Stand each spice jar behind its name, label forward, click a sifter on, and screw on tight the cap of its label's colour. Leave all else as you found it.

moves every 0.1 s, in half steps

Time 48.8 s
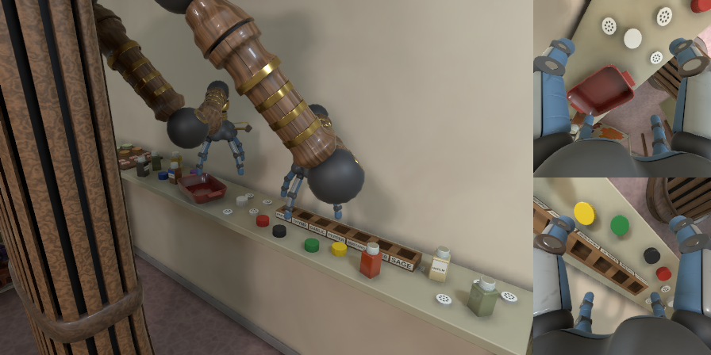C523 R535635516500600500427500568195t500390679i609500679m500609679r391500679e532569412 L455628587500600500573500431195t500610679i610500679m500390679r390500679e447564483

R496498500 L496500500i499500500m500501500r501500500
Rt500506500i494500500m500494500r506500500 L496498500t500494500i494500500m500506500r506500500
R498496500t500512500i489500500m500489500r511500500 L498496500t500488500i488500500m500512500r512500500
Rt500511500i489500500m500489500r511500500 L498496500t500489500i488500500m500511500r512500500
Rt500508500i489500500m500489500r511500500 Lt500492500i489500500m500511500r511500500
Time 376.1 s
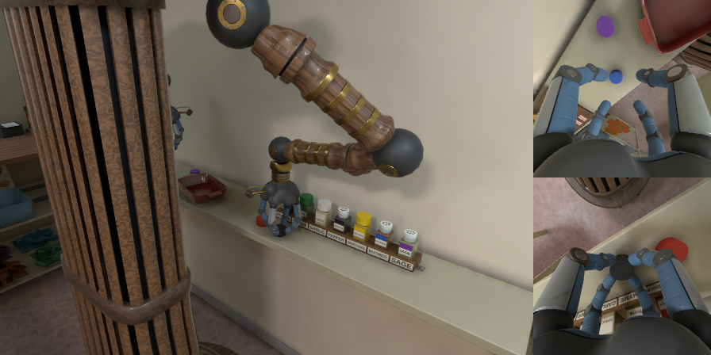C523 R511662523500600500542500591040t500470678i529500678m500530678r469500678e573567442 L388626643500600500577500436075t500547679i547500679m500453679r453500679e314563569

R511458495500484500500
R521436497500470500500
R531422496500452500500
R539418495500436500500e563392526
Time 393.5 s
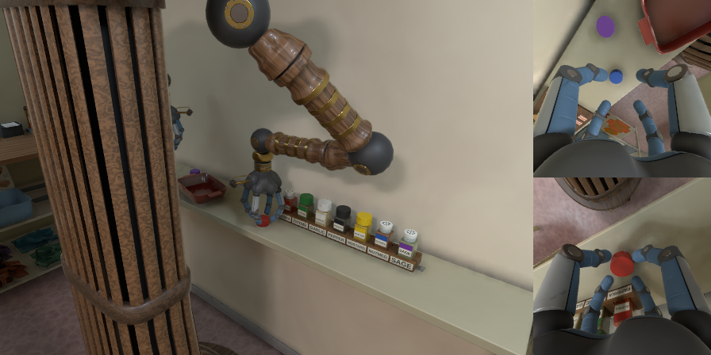C523 R497661541501600500536500593058t500461678i538500679m500539679r463500679e564575463 L388626643500600500577500436075t500547679i547500679m500453679r453500679e314562569

R500514496t500504500i495500500m500496500r505500500
R500506496t500504500i495500500m500496500r505500500
Rt500504500i495500500m500495500r505500500
Rt500504500i495500500m500495500r505500500
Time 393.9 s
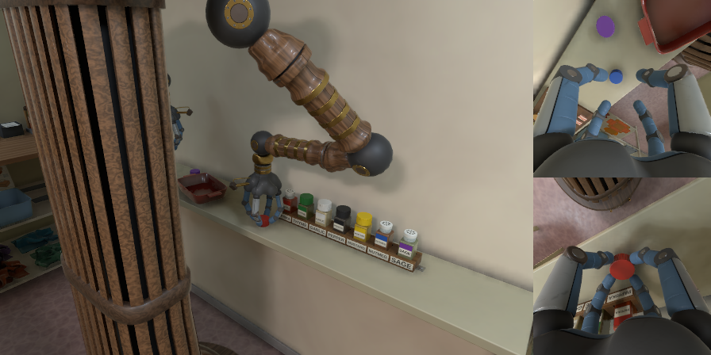C523 R497663541501600500536500593048t500467678i532500679m500534679r468500679e564575463 L388626643500600500577500436075t500547679i547500679m500453679r453500679e314562569

Rt500504501i498500500m500495500r502500500
R500500498t500504500i500500499m500495500r500500499
Rt500502499i495500498m500497499r506500498
Rt500506496i486500494m500489495r514500494
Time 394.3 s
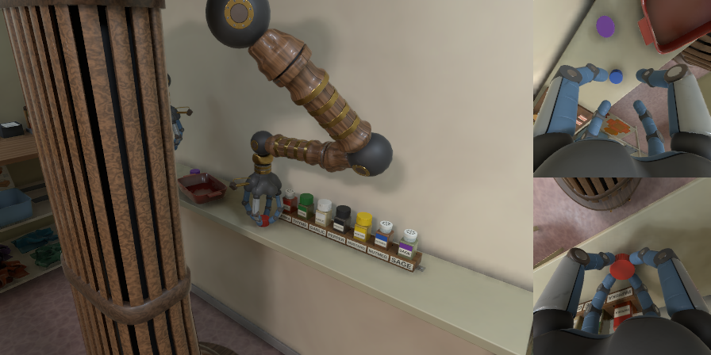C523 R497663541501600500536500593043t500469679i532500679m500532679r469500679e564575463 L388626643500600500577500436075t500547679i547500679m500453679r453500679e314562569

Rt500511494i479500491m500482491r521500491
Rt500513494i478500490m500480490r522500489
hold
R500496498m500482491
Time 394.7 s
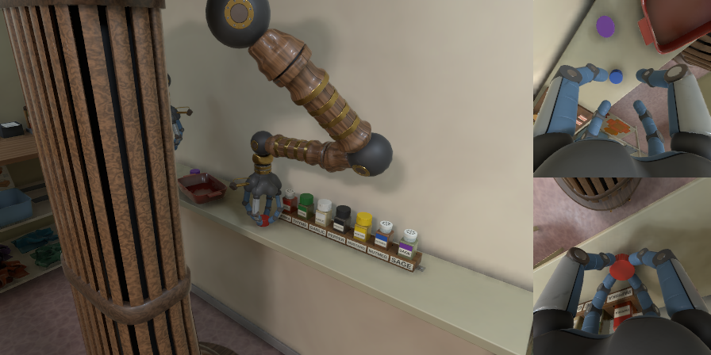C523 R497663541501600500536500593041t500470678i530500678m500530678r470500679e564575463 L388626643500600500577500436075t500547679i547500679m500453679r453500679e314562569

R500490498500498500500
R502478498500494500500
R506454499500480500500
R512430501500464502500
